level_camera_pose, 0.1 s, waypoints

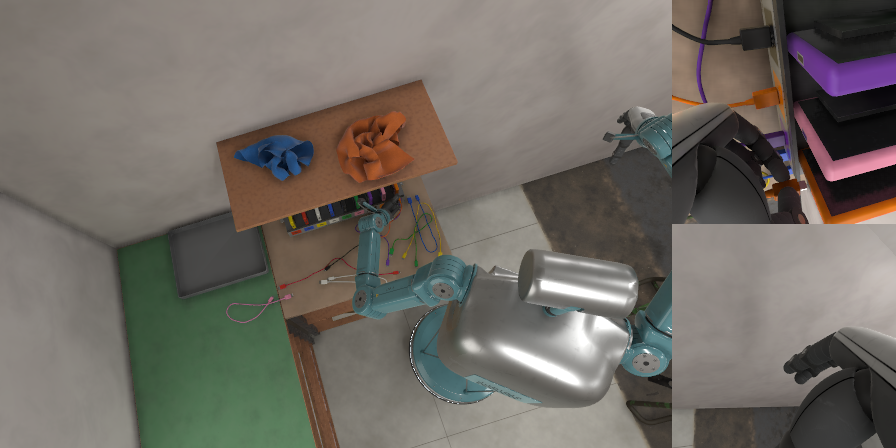R 597 999 543, 0 100 0, 39 0 92, 96, tips 15 -12 123, 21 106 124, 4 106 125. L 101 1560 646, 63 9 77, 0 -99 11, 1, tips 18 -35 106, 19 -58 108, 7 -45 66. Base. Camera 1653, -9 94 33, 100 9 0
R649750386500600500539500592096t500500500i500500500m500500500 L525890411563509577500401511001t500500500i500500500m500500500 B500500500

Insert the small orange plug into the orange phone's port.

L525890412563508577500401511000t500496498i500504499m500500499
